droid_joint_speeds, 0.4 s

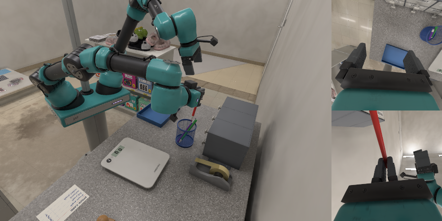R joints -17 63 30 56 75 95, 798 109 1151, -2 97 -24, -100 -3 -1, 8. L joints -19 28 87 -42 73 50, 667 236 1184, 17 31 -93, 33 -91 -25, 94. Camera 1123 -409 1480, -56 59 -58, 70 71 6

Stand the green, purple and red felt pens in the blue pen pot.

[0.08, 0.05, 0.22, 0.06, -0.08, -0.28, 1.00, 0.00, 0.00, 0.00, 0.00, 0.00, 0.00, 0.00]
